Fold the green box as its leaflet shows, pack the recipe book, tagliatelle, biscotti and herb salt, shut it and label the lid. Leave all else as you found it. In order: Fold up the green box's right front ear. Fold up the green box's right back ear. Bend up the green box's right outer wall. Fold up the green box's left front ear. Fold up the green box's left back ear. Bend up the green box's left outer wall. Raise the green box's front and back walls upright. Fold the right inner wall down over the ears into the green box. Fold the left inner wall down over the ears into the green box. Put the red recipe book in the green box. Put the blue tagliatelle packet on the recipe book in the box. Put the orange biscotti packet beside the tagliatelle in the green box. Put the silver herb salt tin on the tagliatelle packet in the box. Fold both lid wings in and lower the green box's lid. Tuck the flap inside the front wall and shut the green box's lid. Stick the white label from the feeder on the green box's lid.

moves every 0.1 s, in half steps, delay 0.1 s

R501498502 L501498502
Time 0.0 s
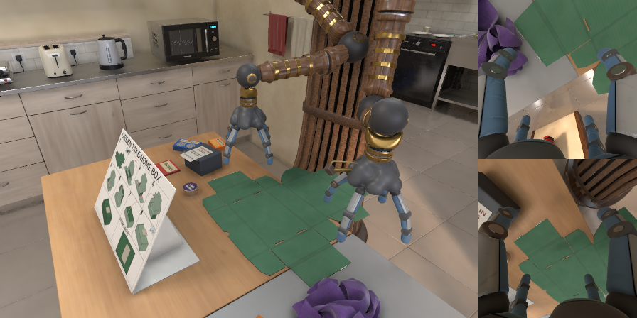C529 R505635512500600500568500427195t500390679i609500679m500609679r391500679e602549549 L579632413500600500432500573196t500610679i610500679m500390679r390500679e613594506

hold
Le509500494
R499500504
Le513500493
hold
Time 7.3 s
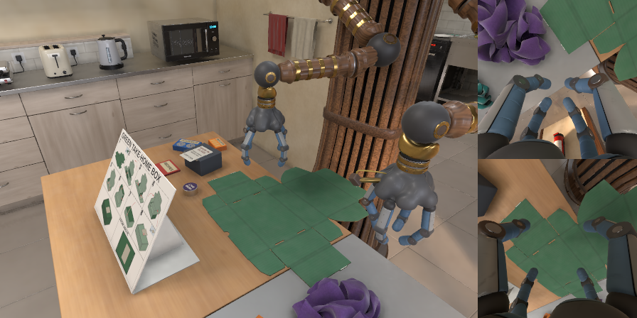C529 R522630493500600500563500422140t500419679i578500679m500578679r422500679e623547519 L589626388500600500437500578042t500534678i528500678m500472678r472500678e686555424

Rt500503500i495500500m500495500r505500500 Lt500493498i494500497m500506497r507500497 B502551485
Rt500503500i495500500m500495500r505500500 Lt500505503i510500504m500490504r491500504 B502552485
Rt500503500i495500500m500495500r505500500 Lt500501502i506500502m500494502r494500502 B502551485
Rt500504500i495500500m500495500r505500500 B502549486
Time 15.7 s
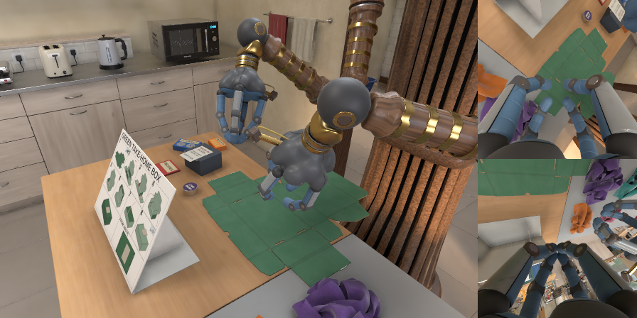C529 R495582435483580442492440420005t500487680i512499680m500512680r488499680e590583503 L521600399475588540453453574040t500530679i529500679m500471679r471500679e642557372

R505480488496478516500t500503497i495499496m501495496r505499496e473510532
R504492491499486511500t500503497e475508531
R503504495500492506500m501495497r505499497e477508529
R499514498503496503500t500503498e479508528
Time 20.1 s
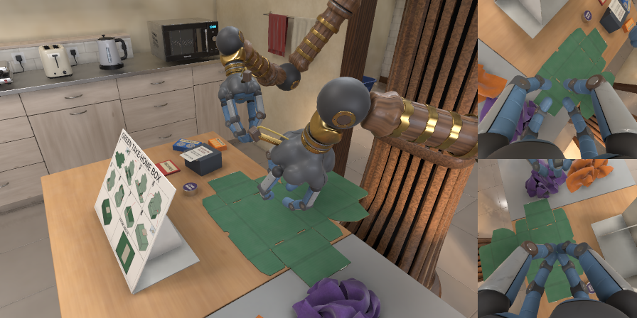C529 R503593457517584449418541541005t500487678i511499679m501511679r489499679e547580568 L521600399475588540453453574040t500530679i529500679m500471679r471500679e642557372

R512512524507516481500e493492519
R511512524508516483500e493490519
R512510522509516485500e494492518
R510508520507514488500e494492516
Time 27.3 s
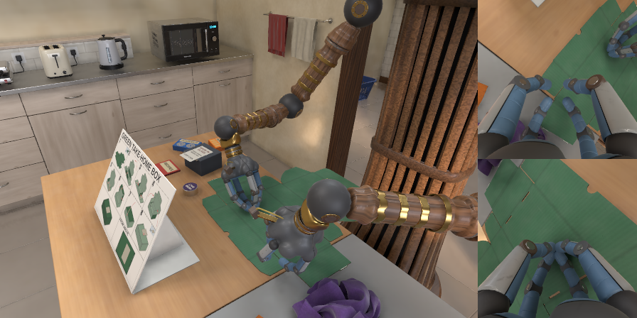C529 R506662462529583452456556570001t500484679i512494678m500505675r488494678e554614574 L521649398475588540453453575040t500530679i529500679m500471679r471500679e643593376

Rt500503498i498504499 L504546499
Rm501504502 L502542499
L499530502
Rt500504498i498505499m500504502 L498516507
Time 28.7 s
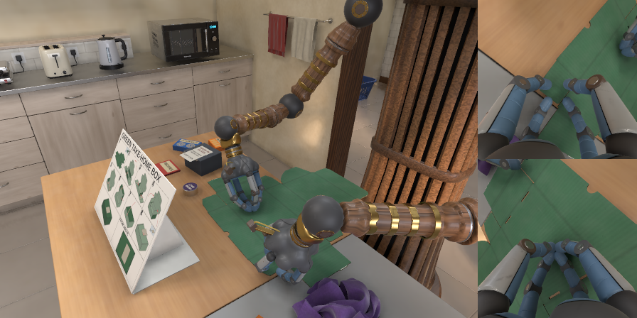C529 R506662462529583452456556570002t500483678i512494677m500504674r488494677e554614574 L520659400475588539453453575041t500530679i529500679m500470679r471500679e642596379

Ri499505500 L495462512505500503500
L492458517507500504500m500504499
L487456522512500505500m500506497
L485458529512502507500m500510496
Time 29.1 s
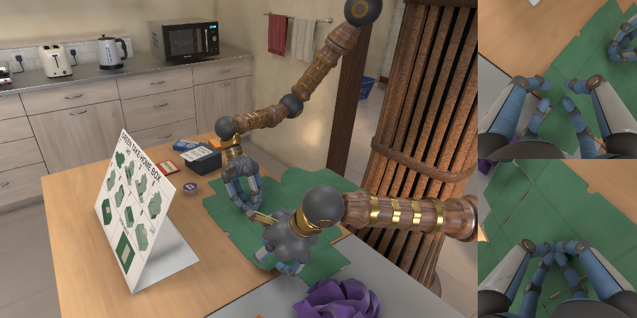C529 R506662462529583453455555570002t500483678i512494677m500505673r487494677e554614574 L518650402473586542453450573050t500530679i529500679m500460682r471500679e641595379

Rr502506500 L485464531513502509500m500513495e494498502
L498476509509510512500m501514496
L515486479503520518500m500510497
L523502461496532524500m500502500
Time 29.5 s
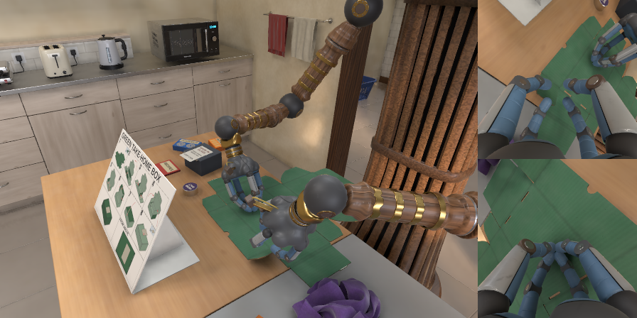C529 R506662462529583453455555570002t500483678i512494677m500505673r488494677e554614574 L517643405470582548459443571040t500530679i529500679m500471678r471500679e641594378

Rm500505503 L525520460490542532500m500497501
L522530465486548535500
L522530465486548535500e516500492
L518530468486546533500m500498501e514498492
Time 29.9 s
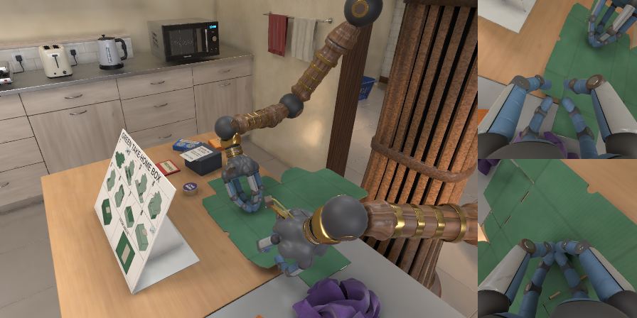C529 R506662462529583453455556570002t500483678i512494677m500505673r488494677e554614574 L522646397467579552496444583039t500530679i529500679m500472678r471500679e648596378

Rt500502499 L517526471485540531500e511500495
L510514483493524519500
L504506493497508505500
L501500502
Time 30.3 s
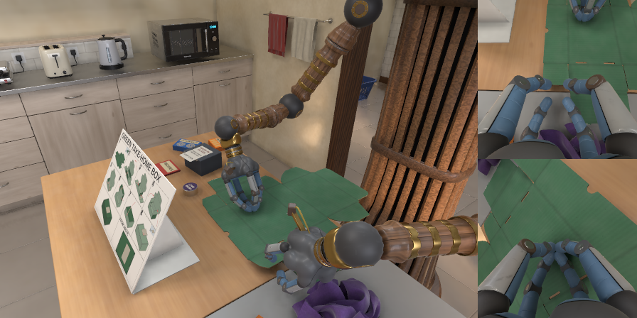C529 R506662462529583453455556570002t500483678i512494677m500505674r488494677e554614574 L525651391465576554530454584040t500530679i529500679m500470679r471500679e651596377

Ri500505500
hold
Rr501506500
Rt500502498 L501500502
Rm499505503
L499500502
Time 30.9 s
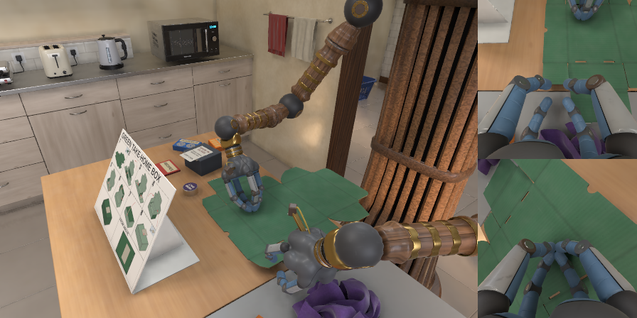C529 R506662462529583453455555570002t500483678i512494677m500505673r488494677e554614574 L525652391466577554531455584040t500530679i529500679m500470679r471500679e651596376

hold
hold
hold
L489516520
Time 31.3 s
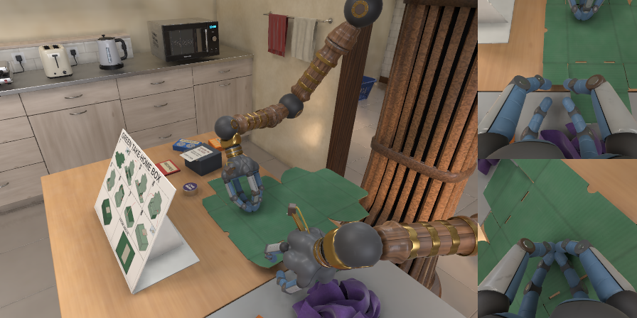C529 R506663462529583453455555570002t500483677i512494677m500504673r488494677e554614574 L525652391466577554531454584040t500530679i529500679m500470679r471500679e651596376

L477532539
L473538546
L477534539
Rm499506503 L487518522
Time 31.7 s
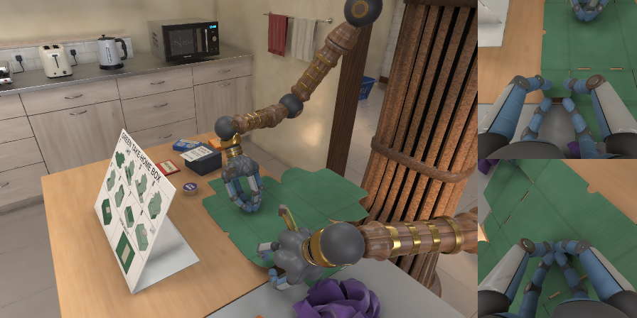C529 R506663462529583453455555570002t500483677i512494677m500504673r488494677e554614574 L520658399466577554531454583040t500530679i529500679m500470679r471500679e647598380

L498504507
L501502502
Rr501506500 Lr498499501
L499500502499500498500t500497500i498500500m499501501r501499501
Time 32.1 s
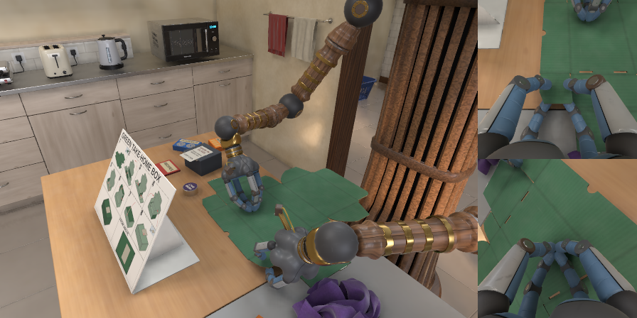C529 R506663462529583453455555570002t500483677i512494677m500504673r488494677e554614574 L519659400466577554531455584039t500530679i529500679m501472678r472501678e645599381

L491486513493502481500t500495500i496500501m499503501r503499501
L483472523488504464500t500495500i496500500m500504500r504500500e415434469
L478464527484506455500t500495500i495500500m500505500r506500500
L477466529483506453500t500495500i494500500m500506500r501501500
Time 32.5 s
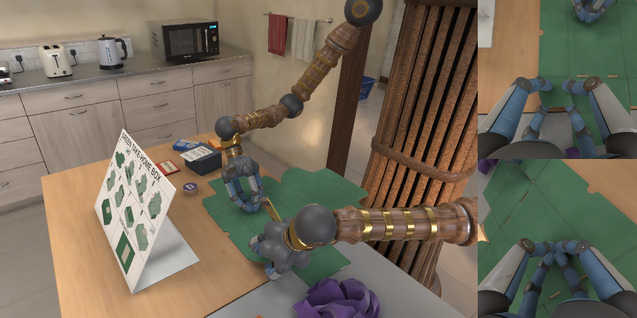C529 R506663462529583453455555570002t500483677i512494677m500504673r488494677e554614574 L517656403482585550524454586031t500525679i526500679m500474679r473500679e637592377

L475474529486508454500t500495500i495500500m500505500e363408514
L477484529490512455500t500495500i494500500m500506500e360400533
L479488524492510461500t500495500i494500500m500506500e369412551
Rt500503499m500506503 L482490519494508469500t500494500i494500500m500501500e389434567
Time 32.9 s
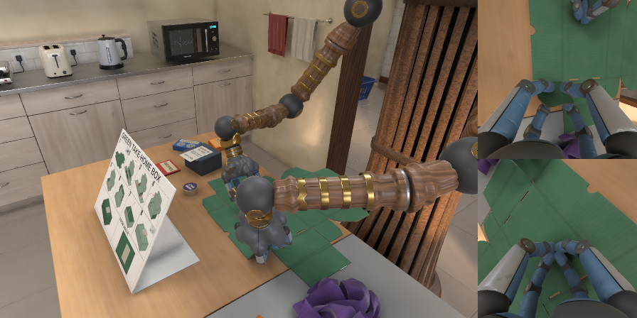C529 R506663462529583453455555570002t500483677i512494677m500504673r488494677e554614574 L513652410519589542513456589019t500519679i519500679m500480680r473500680e601568382

L486492516494508470500t500494499i494500499r500500499e399454589
L491494515496506478500t500494500i494500500e422472581
Lt500495500i494500500
Rr501506500 Lt500495500i494500500m501501499
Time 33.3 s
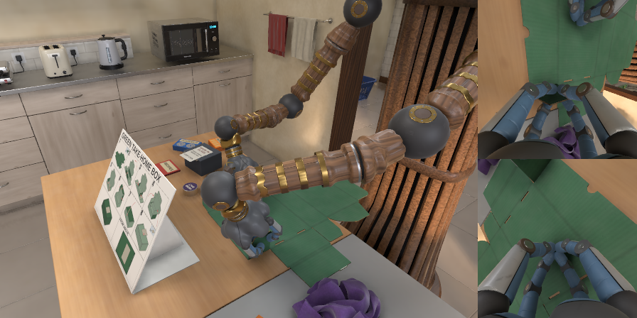C529 R506663462529583453455555570002t500483678i512494677m500504673r488494677e554614574 L510650412535585539510456589014t500512679i514500680m499479680r474500679e587561394

L503500497t500494499i493500499
L502500499t500497498i495501497m501507497r503500499
Ri499505500 Lt500497497i494501495r504500498
Lt500496498i493502496m501509497r506500499
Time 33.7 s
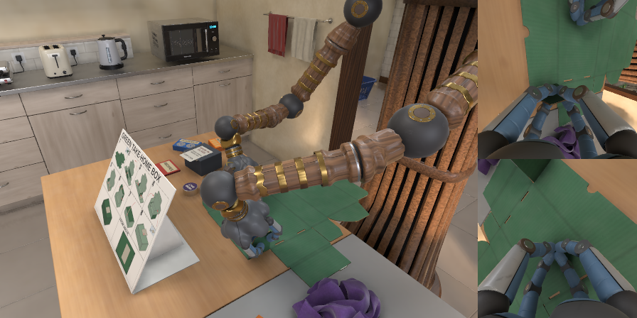C529 R506663462529583453455555570002t500483678i512494677m500504673r488494677e554614574 L511650412534586539510456589010t500509679i511498680m499480679r475500678e586561395

Lr504500499
Lt500494497i489502495m501511495r507500498
Lt500493496i488502493m501511494r506500497
hold
hold
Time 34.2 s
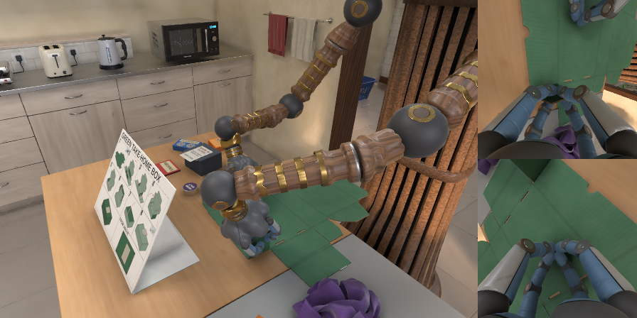C529 R506663462529583453455555570002t500483678i512494677m500504673r488494677e554614574 L511650412534586538510456589006t500509679i510498680m499483679r481500676e586561395

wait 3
L504498499
Lm502510495
hold
Lr502501499
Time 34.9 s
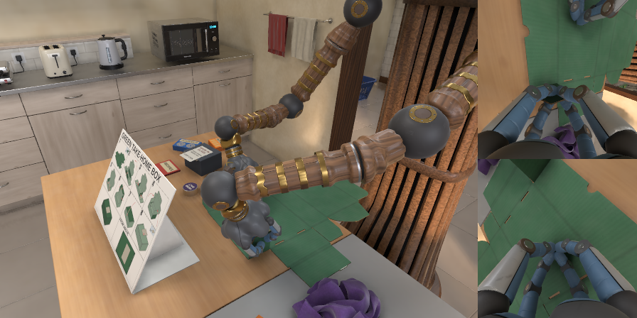C529 R506663462529583453455555570002t500483678i512494677m500504673r488494677e554614574 L511650412534586539510456589006t500509679i510498679m499484678r481500676e587561394

Rm499507503 L502498501498500501500
L507496504495500505500
L514494507491500515500
L519492507489500520500
L519492509491500519500t500492496i486502493m502512494r504501498
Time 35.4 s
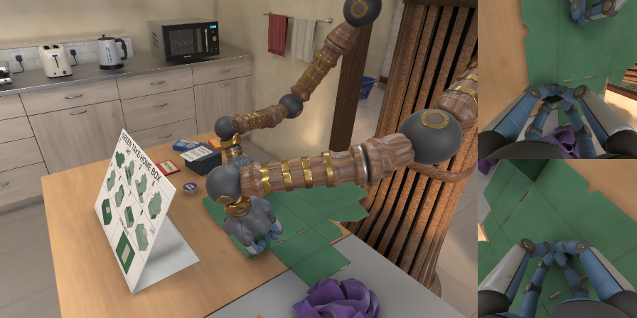C529 R506663462529583453455556570001t500483678i512494677m500504672r488494677e554614574 L512650413530589535512460591006t500509679i510498679m499484678r481500676e593563388

Rr501505500 L522494513489500522500t500491495i485502491m502513493r506501497
L525494516484500527500i484502491m502514492e563512448
L530494519481500530500e567510449
L537498521480500532500m502515492e573516454
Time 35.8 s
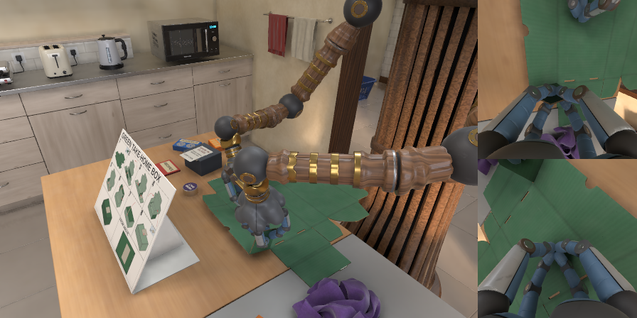C529 R506663462529583453455556570001t500483678i512494677m500504672r488494677e554614574 L515648415513596524518474595005t500508679i510498680m500483679r482499676e607565375

L540504525479500537500e577522461
L541508528479496539500e573526470
L539514531479492537500
L536522534481486536500m502514493
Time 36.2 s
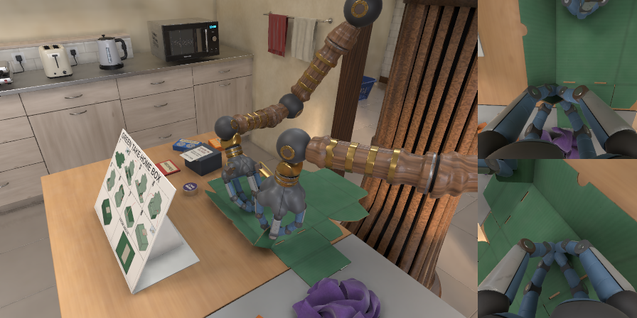C529 R506663462529583453455555570002t500483678i512494677m500504672r488494677e554614574 L521648419485599507521497598004t500508679i510498680m500484678r482499676e624569366

L530526534486480535500
L521528534495472526500
L513530532501464520500r504503498e531568537
L504532532507460519500e526568545
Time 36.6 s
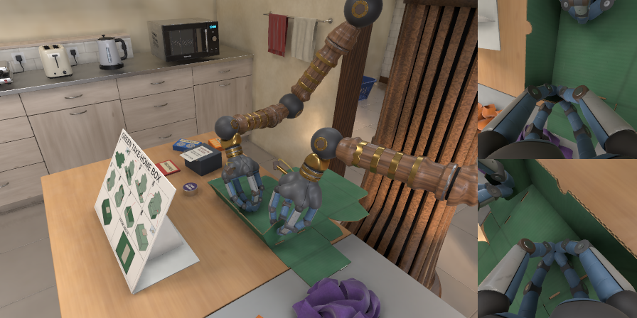C529 R507663462529583453455555570002t500483678i512494677m500504672r488494677e554614574 L527651425461591491504511599004t500508679i511498680m499485678r483498676e637581368

L499532529509460518500m504512493r504504498e526568551
Ri500504500 L503538526508466521500r503505499e532566551
Rt500502499 L504538524505476517500m502512493r504504498
L504518507500502500500
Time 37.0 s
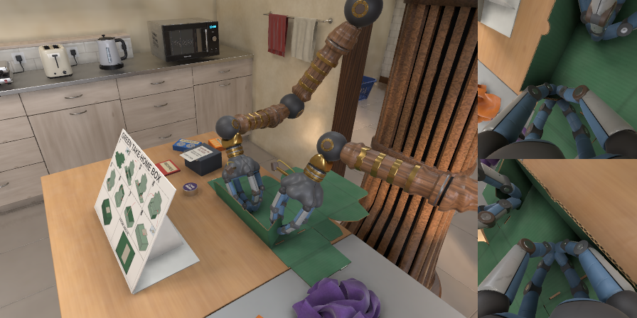C529 R507663462528583452455555570002t500483678i511494677m501504672r488494676e555615574 L526656430450585482474505596005t500509679i512499680m499485678r485495674e643595378

L502500491499526482500
L499486480499534473500e462434452
L496482470501536471500
L495480464502538470500m503511494r504504499
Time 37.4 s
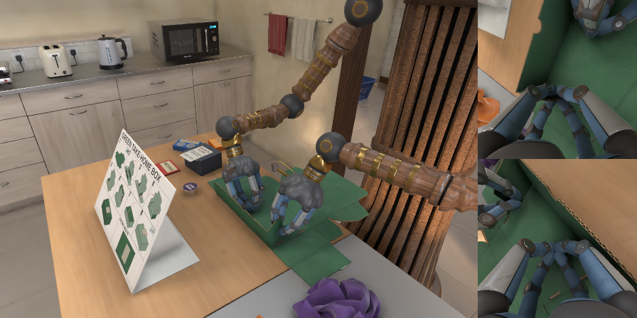C529 R507663462528583453455555570002t500483678i512494677m500504672r488494676e554614574 L527655429456589487486508599004t500509679i511499680m498485678r485495674e639590374

L492478463503536472500r504503498
L492480463504534476500r505502498e465436470
L493484467505530480500e471444477
Rm499508504 L495488481505518486500e481470491
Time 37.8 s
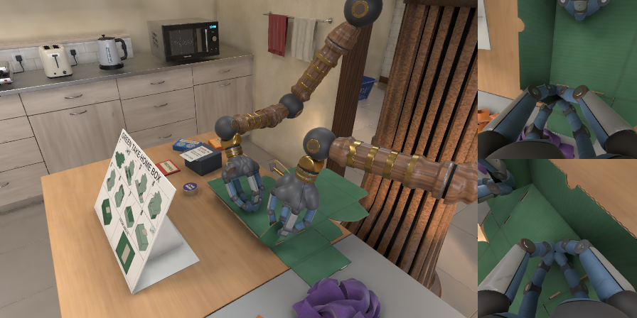C529 R507663462529583453455555570002t500483678i512494677m500504672r488494676e554614574 L526651421474597500517505598003t500508679i511499680m498486677r485497674e631572365

Le491490498
hold
hold
Lt500494496i488501493m502507496r503501498
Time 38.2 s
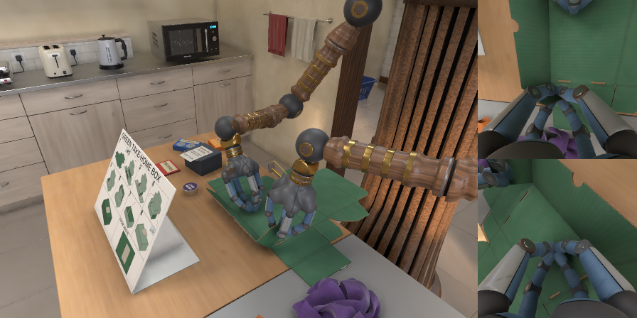C529 R507663462529583453455555570002t500483678i512494677m500504672r488494676e554614574 L526650420479598503523502597003t500508679i511499680m498486678r485496674e630571364

Lt500498499i497500498m501502499r501500499
Lt500501500i501500500m500499500r499500500
Lt500501500i501500500m500499500r498500500
Lt500502499i501500499m500498499r498501500
Lt500502499i502500499m500498499r497501500
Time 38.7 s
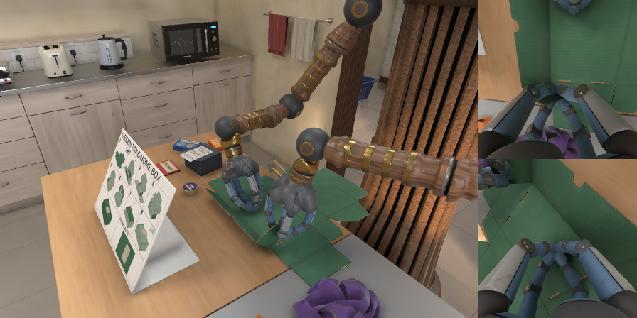C529 R507663462529583453455555570002t500483678i512494677m500504672r488494676e554614574 L526649420479598503523502597007t500510679i513499681m498484678r484496674e630571364

Lt500508500i507500499m500493500r492502502
Lt500514500i513501499m501488501r484502503
Lt500517500i515501499m502485501r480503503
Lt500512500m502490501r484502503
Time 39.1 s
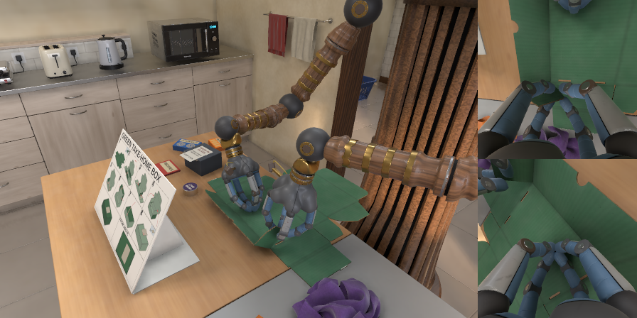C529 R507663462529583453455555570002t500483678i512494677m500504672r488494676e554614574 L526649420479598503522502597025t500521679i521499679m498476678r473497676e630571364

Lr490502502
Lr497501501
Lr501501500
Lr503500500
Rm500508504 L499498502498502507500r504500500
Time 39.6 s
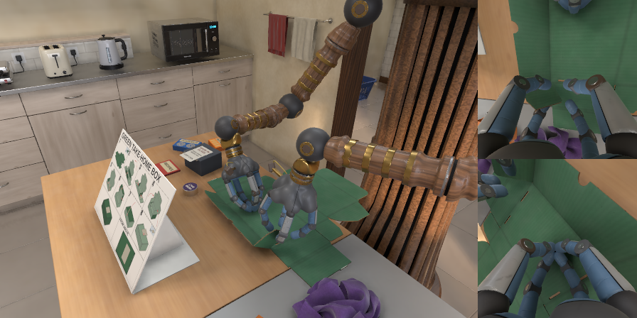C529 R507663462529583453455555570002t500483678i512494677m500504672r488494676e554614574 L526649420479598503522502597042t500530679i530499679m500469679r461500678e630571364

L494490510494502524500r505500500
L487482520491504537500r505500500
L469482533497504521500r505500500e496512509
Rr501504501 L453496540504500501500e447498525
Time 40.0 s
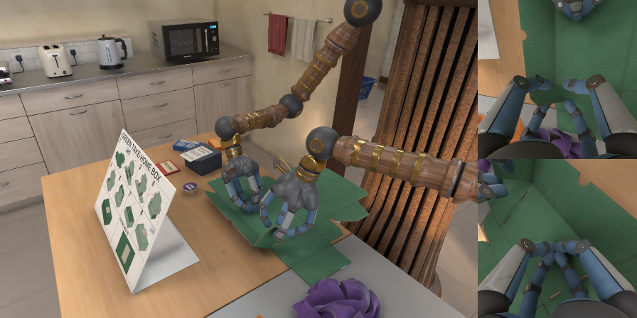C529 R507663462529583453455555570002t500483678i512494677m500504672r488494676e554614574 L524647422463593499523510597042t500530679i530499679m500468679r466500678e635574364

L440514541504500493500e429500536
L441530536500500494500e434506540
L451538525e448510539
L468530513m502501500e472510526
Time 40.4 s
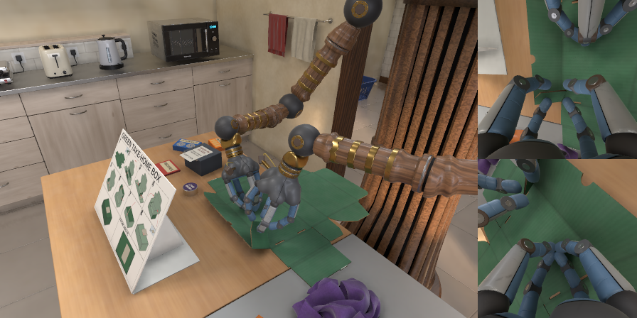C529 R507663462529583453455555570002t500483678i512494677m500504672r488494677e554614574 L512650430466594501524508597042t500530679i530499679m499468679r470500678e622574371

L504496501e504502499
L535460493503500503500e533494475
L556444483505502505500e555488458
L564444475509502504500e568486453
